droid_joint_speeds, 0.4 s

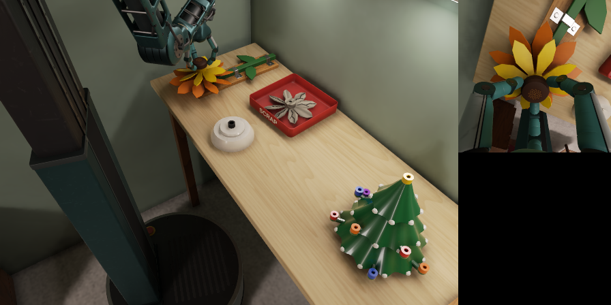R joints -60 12 80 31 -66 127, 244 388 115, 0 0 -100, 29 -96 0, 47, tips 0 -31 152, 28 16 152, -28 16 152. Torso joints 840. Base. Camera 138 -679 805, 11 67 -73, 97 -23 -6

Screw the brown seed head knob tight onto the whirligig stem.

[0.10, 0.41, -0.63, 0.35, -1.05, -1.78, 0.66, 0.000, -0.003, 0.000, 0.004, 0.002, 0.000, -0.005, 0.001, -0.001, 0.000, 0.000, 0.000, 0.000]
